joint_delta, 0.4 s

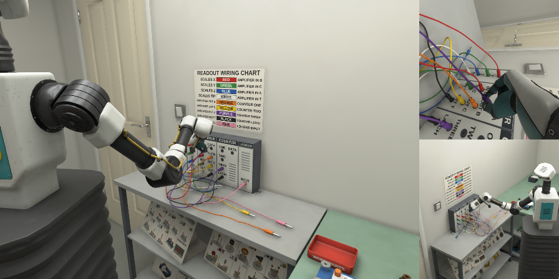R joints 33 21 81 39 -64 -79, 654 -359 197, 59 -34 -73, 50 87 0, 2, tips 15 35 124, 16 59 126, 7 45 62, -10 43 56, -22 42 51. Torso joints 421. Base. Camera -531 -563 595, 95 14 -28, 14 -99 -2

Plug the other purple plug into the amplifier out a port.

R502499495500502497498t501508498i501490497m500500501r500500500l500500500 B500500500
